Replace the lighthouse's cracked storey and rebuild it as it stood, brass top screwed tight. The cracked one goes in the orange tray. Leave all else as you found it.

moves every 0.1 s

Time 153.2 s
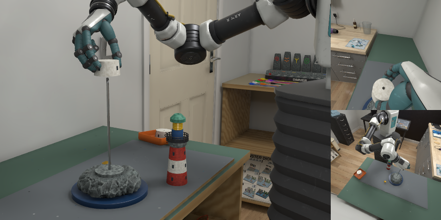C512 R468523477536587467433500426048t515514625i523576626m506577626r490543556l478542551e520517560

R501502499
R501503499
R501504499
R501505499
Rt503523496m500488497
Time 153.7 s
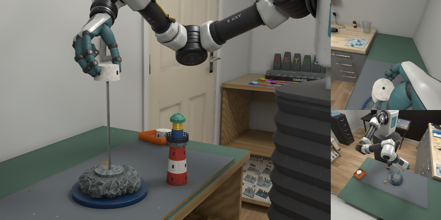C512 R468525477535588467433499426048t514514624i524576626m507577626r490543556l478542551e521518560

hold
hold
hold
hold
R502499499
hold
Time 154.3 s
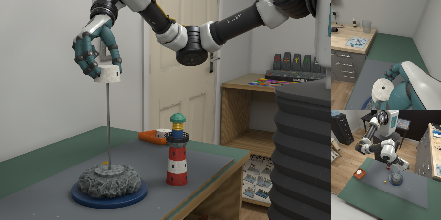C512 R468526477535588467433499426048t515514625i524576626m507577626r490543556l478542551e521518560

hold
R501498499
hold
R501499499
R501505499501500500500
R501513499501500501500
R501527499501499501500
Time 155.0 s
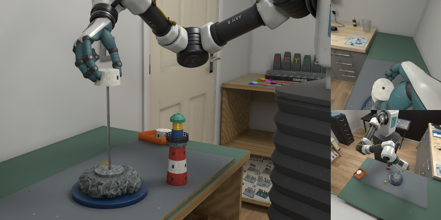C512 R468529477535588468433500426048t515514625i524576626m507577626r490543556l478542551e522519560

R501539500
R502547500
R502549499
R501550499
R501549499
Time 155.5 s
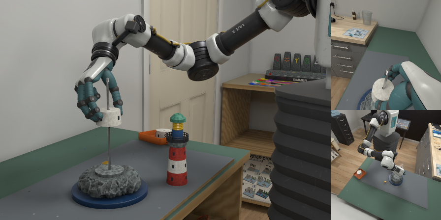C512 R468553477535588469433500425048t515514625i524576626m507577626r490543556l478542551e529531558

R501549500
R501547500
R501538499
R502528499
R502517500
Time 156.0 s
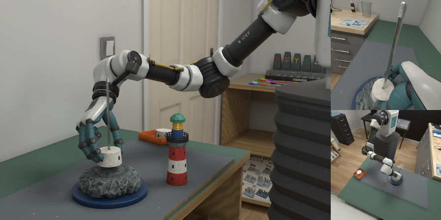C512 R468575477535588468433500425048t515514625i524576626m507577626r490543556l478542551e535541552

R501509500
R501503499
R501499499
hold
hold
Rt502518497i499491498m500491497
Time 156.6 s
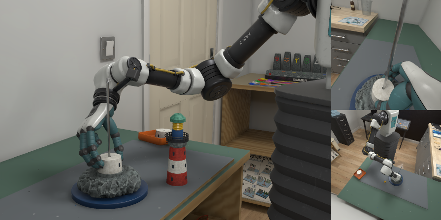C512 R468578477535588469433500426048t516514625i524576626m507577626r490543556l478542551e536542551

Rt501506499i500497499m500497499
Rt500499500i500501500m500501500
Rt500497500i500503500m500503500
Rt500496500i500505500m500505500
Rt500489500i500514500m500514500r500498504l500498504
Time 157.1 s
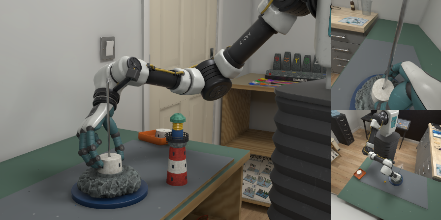C512 R468578477535588469433500426054t516510624i524579625m507580625r490543556l478542551e536542551

Rt500492500i500511500m500511500r500499504l500499503
Rt499496500i500507500m499507500r500498507l501498506
Rm499501500l501500503
Rr500500504l500500503
R500499500t500501500m500499500r500500502l500500502
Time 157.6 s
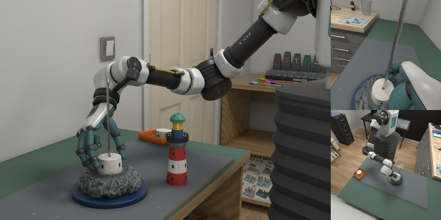C512 R468578477535588469433500426071t515503624i524590625m506590626r490541563l478540557e536542551

R496498504r500500502
R489497510
R479496519r500500502l501500501
R473495525500501500500
R477495525498503498500
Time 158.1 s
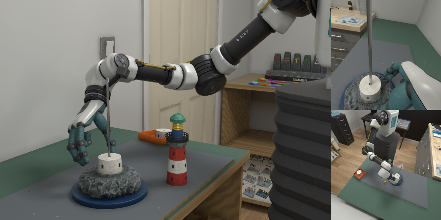C512 R460577485535588468433500426071t515504624i524590625m506589626r490541566l479540559e531538552

R486495521495506496500l500499501
R501495519491513492500
R514495518487518489500
R520496515487518489500i500499500
R518496510489515491500
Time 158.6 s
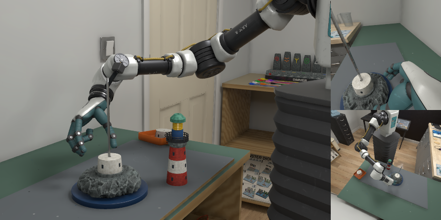C512 R460575494537576446418500443070t515504624i524590625m506589626r490541566l479539560e534527568

R511497504493508495500
R504498500497503498500
hold
hold
hold
